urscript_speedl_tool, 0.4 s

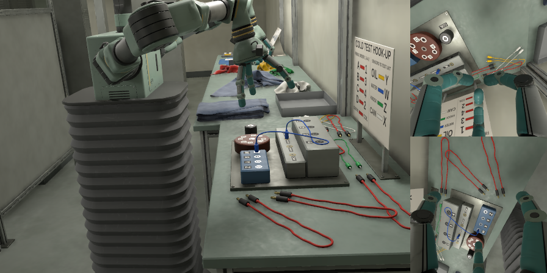R 136 243 1159, 25 97 -7, -92 26 29, 142, tips 0 -82 147, 71 41 147, -71 41 147. L 209 244 1733, 26 97 2, -5 0 100, 21, tips 0 19 133, 16 -9 133, -16 -9 133. Base. Camera 561, -2 29 96, 100 8 0

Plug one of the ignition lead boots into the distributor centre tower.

speedl(in_tool([0.001, -0.001, 0.001, 0.00, 0.00, 0.00]), a=5) # right
rq_move(0) # right
set_thumb([0.000, 0.000, 0.000]) # right
set_index([0.000, 0.000, 0.000]) # right
set_middle([0.000, 0.000, 0.000]) # right
speedl(in_tool([-0.001, -0.001, 0.000, 0.00, 0.00, 0.00]), a=5) # left
rq_move(217) # left
set_thumb([0.000, 0.000, 0.000]) # left
set_index([0.000, 0.000, 0.000]) # left
set_middle([0.000, 0.000, 0.000]) # left
set_base([-0.027, 0.191, -0.573])
